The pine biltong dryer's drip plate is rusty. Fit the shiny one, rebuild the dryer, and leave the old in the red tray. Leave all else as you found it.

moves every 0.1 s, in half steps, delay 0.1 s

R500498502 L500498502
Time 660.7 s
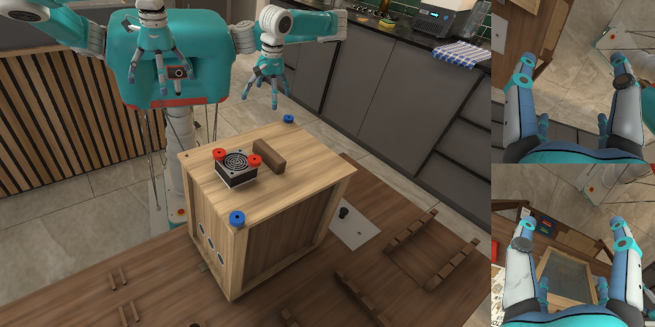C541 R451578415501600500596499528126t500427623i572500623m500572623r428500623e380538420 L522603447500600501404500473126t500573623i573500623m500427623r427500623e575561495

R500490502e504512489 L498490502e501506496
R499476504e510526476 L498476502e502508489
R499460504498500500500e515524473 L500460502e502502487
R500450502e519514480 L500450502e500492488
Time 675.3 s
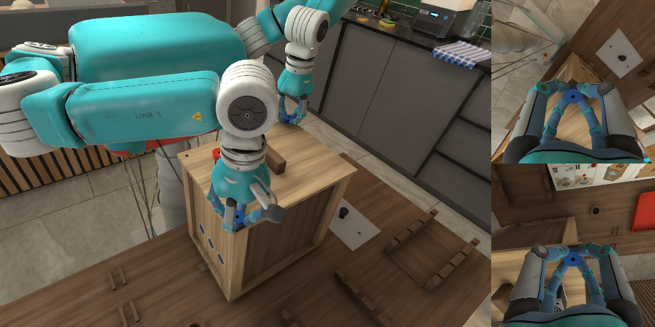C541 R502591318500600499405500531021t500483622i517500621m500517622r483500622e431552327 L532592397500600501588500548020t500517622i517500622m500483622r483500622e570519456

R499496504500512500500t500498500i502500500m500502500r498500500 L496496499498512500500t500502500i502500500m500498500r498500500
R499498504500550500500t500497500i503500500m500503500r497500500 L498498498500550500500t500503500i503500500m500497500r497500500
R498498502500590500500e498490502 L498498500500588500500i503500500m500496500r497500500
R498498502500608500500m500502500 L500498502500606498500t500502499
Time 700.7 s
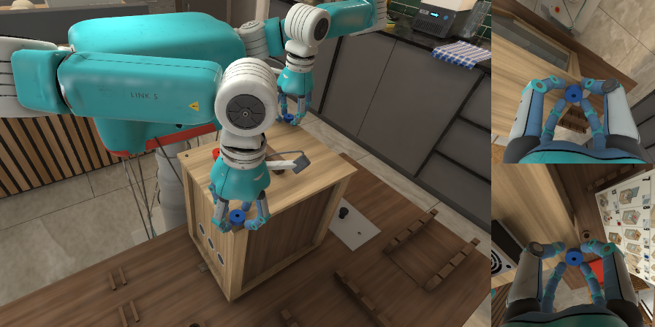C541 R502590319500600500433500425036t500475623i524500623m500524623r476500623e430541330 L532592397500600500478500598036t500525623i524500623m500475623r476500623e582541450

R498496502498610498500 L500496502500610500500
R498496500500602500500 L498498502500600498500e502514491
R498498500500564500500 L498498500500562498500
R498496502500522500500 L498498502500522500500
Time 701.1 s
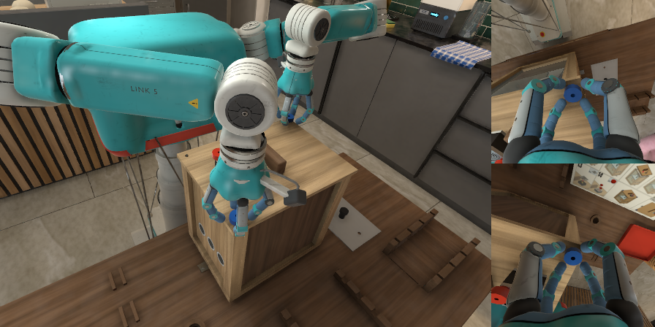C541 R502590319500600500400500492036t500475623i524500623m500524623r476500623e430538332 L532592397500600500551500586036t500525623i524500623m500475623r476500623e583545449

L498498502500504500500
R500498502
Rt500504500i497500501m500495500r504500500 Lt500496500i497500501m500503501r505500500
Rt500505500i496500501m500494500r505500500 Lt500495500i496500501m500504501r506500500
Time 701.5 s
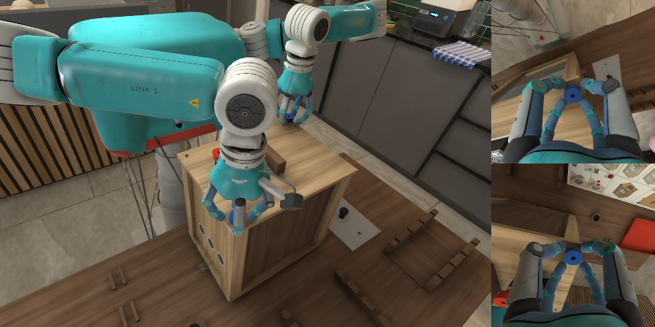C541 R502590319500600500400500496034t500476623i524500623m500524624r476500623e430538332 L532592397500600500554500584035t500524623i524500623m500476623r476500623e583545449

Rt500505500i495500500m500494500r505500500 Lt500495500i495500500m500505500
Rt500505500i494500500m500495500r505500500 L498496500500498500500t500495500i494500500m500506500r505500500
R498496502500498500500t500504498i493500497m500493497r506500497 Lt500497499i494500498m500505498r505500498
Rt500509496i485500493m500485493r514500494 Lt500492496i486500494m500513494r513500494
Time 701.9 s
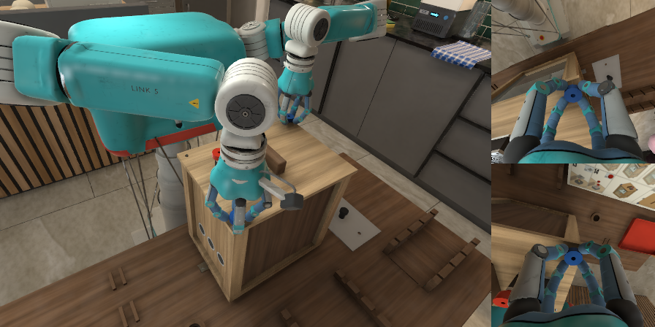C541 R502590319500600500400500495023t500481623i519500624m500518623r482500623e430538332 L532592397500600500554500584024t500519624i520500624m500481623r482500624e583545448

R498496502500490500500t500512494i482500490m500483490r516500491 L498498502500490500500t500488494i482500490m500516491r517500491
R498496502500454500500i483500491m500485492r513500493 L498496502498452500500m500515492
R498496502500414500500e499506496 L498496502498414500500m500514493r515500492e495484507
R498494502500394500500t500510495i484500492 L498496500500396500500
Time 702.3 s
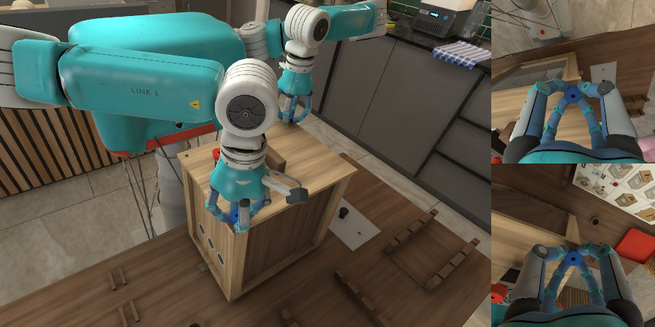C541 R502590319500600500407500463020t500483622i518500623m500516622r485500621e430539331 L532592397500600500523500597021t500518623i518500623m500483622r484500622e582543449

R500494502502390500500 L498494500500392500500i484500492
R501494504502388500500e501510496 L498494500498390500500t500488494i482500490m500516492r517500491e496482509
R501494504500390500500t500512494i482500490m500483491r515500492 L498496500498390502500t500486493i479500489m500518491r520500489
R501494504500390500500t500513493i479500489m500481489r517500491 L498496500498390502500t500484491i477500487m500520489r522500487
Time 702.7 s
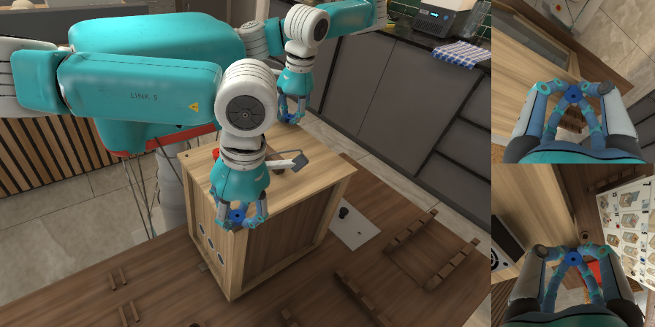C541 R502590318500600500455500410020t500483622i518500623m500516622r484500621e430541330 L532592397500600500453500588021t500518623i518500623m500484622r484500622e582541450

R501494506502390502500t500515492i477500487m500479487r519500489 L498494500498392500500e493480505
R501494506502388502500 L498494500498392500500m500519489
R501494506502388500500e500508498 L498494500498390500500
R499494506502390500500 L498494498498390500500
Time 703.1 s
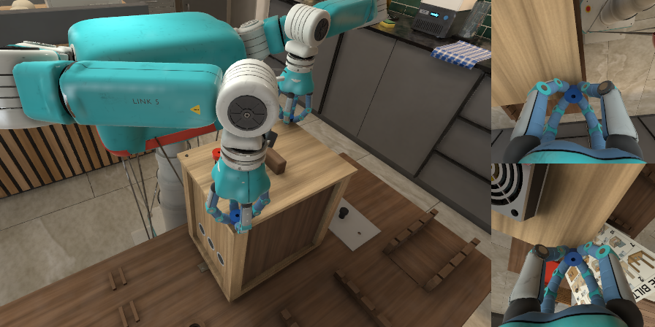C541 R502590318500600500545500411019t500483622i517500622m500516622r484500621e430544329 L532592397500600500401500516020t500517622i517500622m500484622r484500622e580536452

R499494506500390500500 L498494498498392500500e491480504
R499494506500390502500 L498494498498392500500
R499494506500390502500e500506500 L498494498498390500500
R499494506502390502500 L498494498498390500500
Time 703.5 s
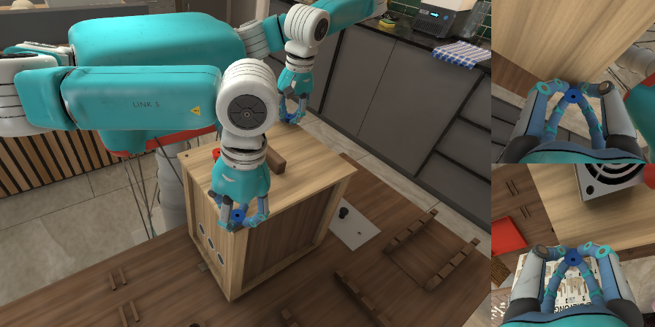C541 R502590318500600499596500473019t500483622i517500622m500516622r484500621e430546329 L532592397500600501421500439020t500517622i517500622m500484622r484500622e579533453

R499494506502390502500 L498494498498392500500e491482504
R497494507502390502500 L498494498498390500500
R497494507500390500500e500502498 L498494498498390500500
R497494505500388500500 L498494498498390500500
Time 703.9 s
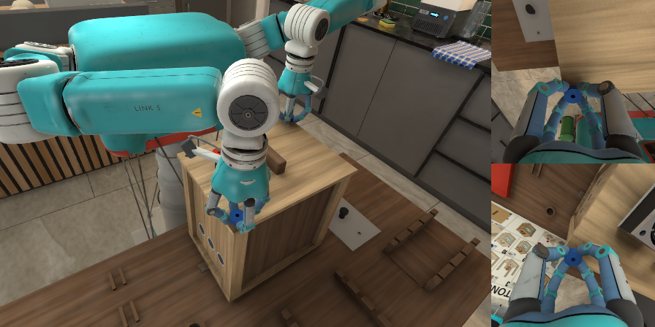C541 R502590318500600500590500543019t500483622i517500622m500516622r484500621e431548328 L532592397500600500481500402020t500517622i517500622m500483622r484500622e577530454

R497494505500390502500 L498494498498392500500e489480504
R497494505500390502500 L498494498500392500500
R497494505500390502500 L498494498500390500500
R497496505502390502500e502502500 L498494498498390500500e489482504
